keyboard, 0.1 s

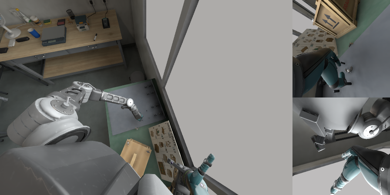R 181 306 -103, 33 -72 62, -31 -70 -64, 96, tips 15 -12 123, 21 106 124, 4 106 125, -13 107 122. L -61 965 182, 34 93 14, -39 1 92, 12, tips 18 -28 107, 18 -66 108, 7 -43 75, -10 -40 66. Base. Head 45 69. Camera 1012, 0 93 36, 100 0 0

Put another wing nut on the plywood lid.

L> d1 f2 w1 e2 x1
